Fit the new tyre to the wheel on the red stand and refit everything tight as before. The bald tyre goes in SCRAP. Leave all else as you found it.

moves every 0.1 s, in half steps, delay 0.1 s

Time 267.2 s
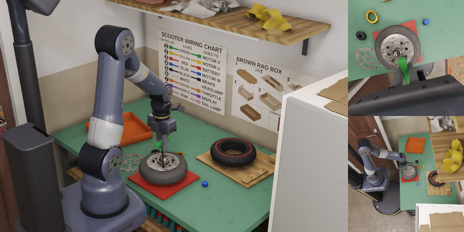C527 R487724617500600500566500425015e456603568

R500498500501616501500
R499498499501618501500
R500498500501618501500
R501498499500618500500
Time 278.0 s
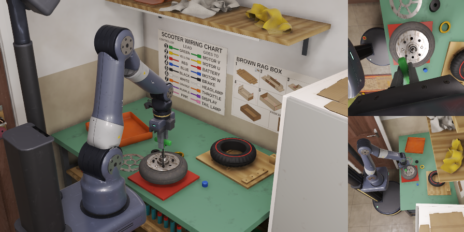C527 R488723617500600500560500580015e456602567

R499498499501618501500
R499500499501616501500
R500500497501618501500
R500500497500618500500
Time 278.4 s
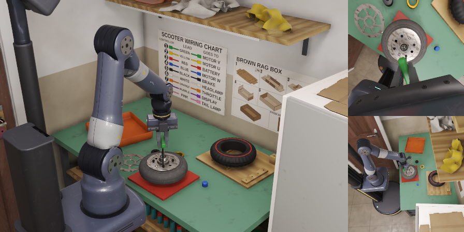C527 R487723617500600500600500504015e456602567

R500498500500618500500
R499498501501618501500
R499500499501618501500
R500500497500618503500
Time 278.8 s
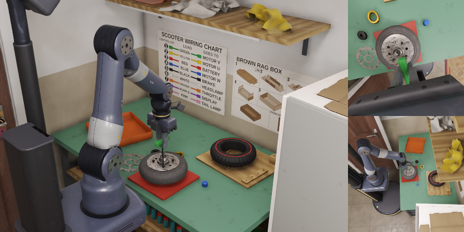C527 R487723617500600501566500425015e455602567

R500500500500616503500
R500498500500618500500
R500498500500616500500
R500498500500616500500
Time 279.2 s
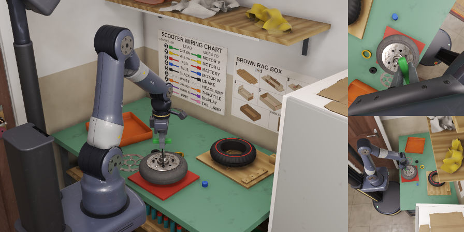C527 R487723617500600500485500401015e456602567

R501500499501618501500
R501500499501618501500
R501500499500618500500
R501502499500612500500
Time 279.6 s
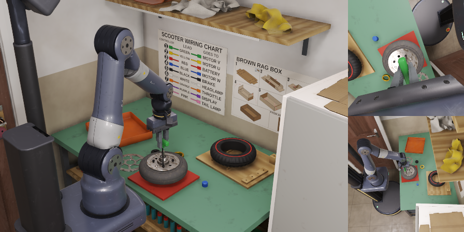C527 R487723618499600500414500448015e456602567

R500506500500570500500
R500510500
R501508499500496500500
R500502497500478500500
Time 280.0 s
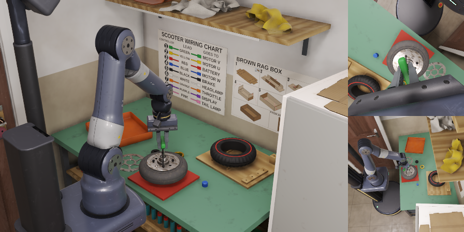C527 R487724618500600500401500487015e456603569

R500502497500440500500
R499502499499402499500
R499502499499388499500
R500502497500382500500
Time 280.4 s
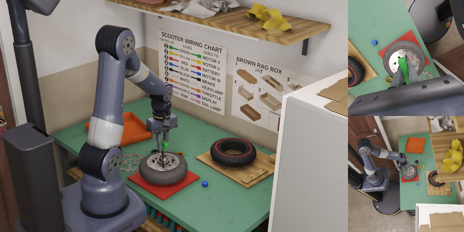C527 R487724618500600500420500440015e456603569

R500502497500380500500
R500502497500382500500
R500502497499380499500
R500502497500382500500
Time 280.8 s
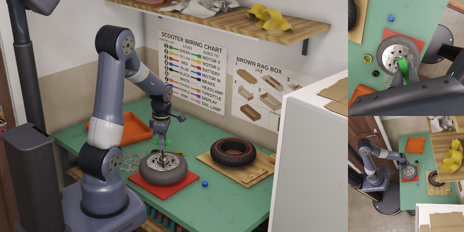C527 R487724617500600500496500400015e456603568

R500502497500382500500
R500502497500384500500
R501502499499382499500
R501502499499380499500
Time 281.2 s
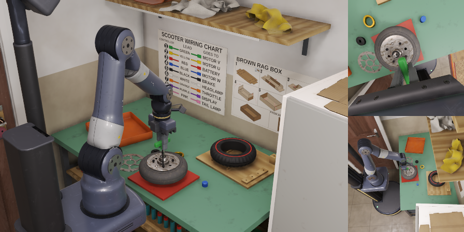C527 R487724617500600500581500442015e456603568

R501502499500384500500
R501502499501382499500
R501502499501384499500
R501502499500382500500
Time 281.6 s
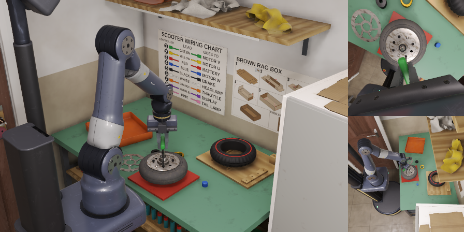C527 R487724617500600500599500514015e456603568

R501502499500380500500
R500502500500380497500
R500502500500382497500
R500502500500384500500
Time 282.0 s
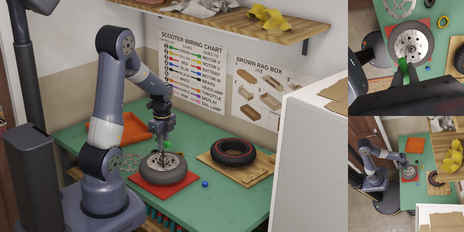C527 R488724617500600500552500586015e456603568

R501502499500382500500
R500502500500382500500
R500502500500384500500
R499502499500390500500
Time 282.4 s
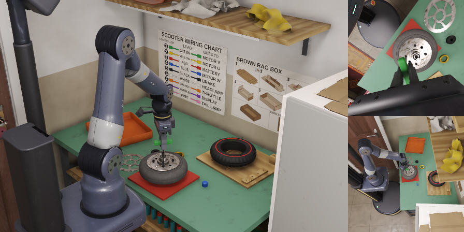C527 R488724618500600500467500594015e456603568

R499502499500430500500
R499502499500474500500
hold
hold
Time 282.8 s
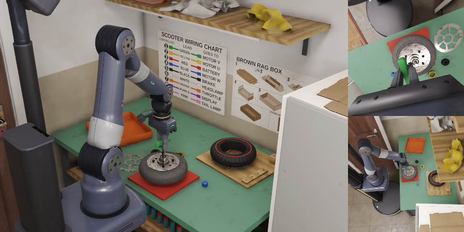C527 R488724618500600500431500573015e456603569

R500494497500506500500
R500488497500520500500
R501490499501558501500
R501496499501596501500
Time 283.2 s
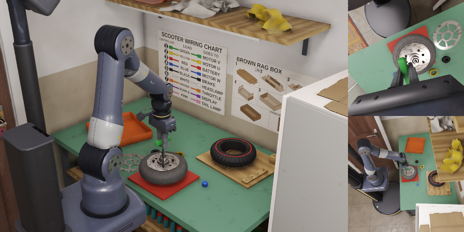C527 R488723617500600500441500580015e456602568

R501498499500614500500
R500498497499616501500
R499498499500616500500
R499500499500616500500
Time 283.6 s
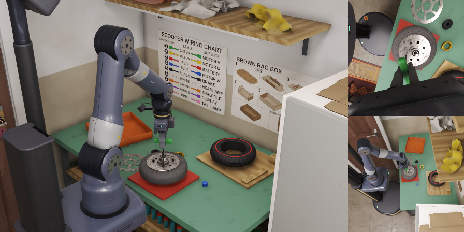C527 R488722617500600500521500598015e456602567

R500500497501616501500
R500500497501616501500
R499498499501618501500
R499498499500618500500
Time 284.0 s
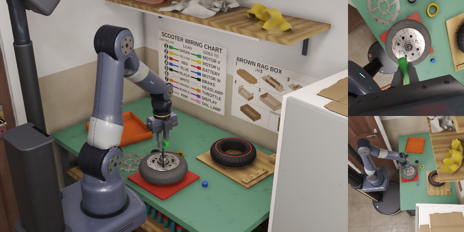C527 R487722617500600500588500547015e456602567

R499500499499620501500
R500500500500616503500
R500500500501616501500
R500498497500616500500
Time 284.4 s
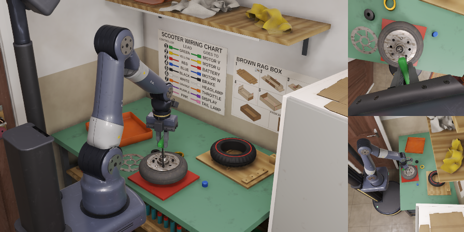C527 R487722617500600500592500461015e456602567

R499498499500618500500
R500500500501620501500
R500500500501616501500
R501498499500618500500
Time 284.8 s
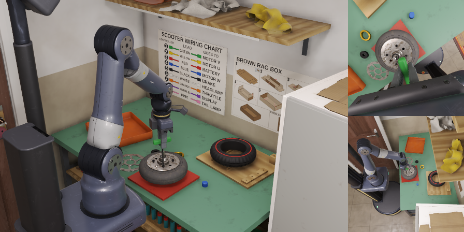C527 R487723617500600500528500404015e455602567

R500498500500616500500
R500500500500618500500
R501500499501618501500
R501498499501616501500
